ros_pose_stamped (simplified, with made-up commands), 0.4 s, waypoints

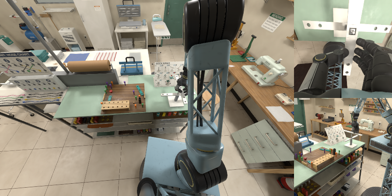R 640 8 1142, 1 -1 -100, 22 -98 2, 16, tips 0 5 166, 30 44 178, 0 44 178, -30 44 179. Base. Camera 12 215 1848, 58 10 -81, 16 -99 0
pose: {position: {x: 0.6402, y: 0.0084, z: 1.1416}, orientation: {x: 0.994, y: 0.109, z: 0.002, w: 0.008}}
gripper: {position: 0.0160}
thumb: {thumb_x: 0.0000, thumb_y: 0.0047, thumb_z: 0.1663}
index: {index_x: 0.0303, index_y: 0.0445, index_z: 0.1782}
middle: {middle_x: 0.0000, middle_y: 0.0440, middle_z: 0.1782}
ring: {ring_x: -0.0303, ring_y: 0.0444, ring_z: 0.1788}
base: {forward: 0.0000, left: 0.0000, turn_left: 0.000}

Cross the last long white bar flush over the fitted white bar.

pose: {position: {x: 0.6405, y: 0.0077, z: 1.0991}, orientation: {x: 0.994, y: 0.110, z: 0.003, w: 0.008}}
gripper: {position: 0.0012}
thumb: {thumb_x: 0.0000, thumb_y: 0.0242, thumb_z: 0.1511}
index: {index_x: 0.0303, index_y: 0.0364, index_z: 0.1772}
middle: {middle_x: 0.0000, middle_y: 0.0288, middle_z: 0.1753}
ring: {ring_x: -0.0303, ring_y: 0.0331, ring_z: 0.1779}
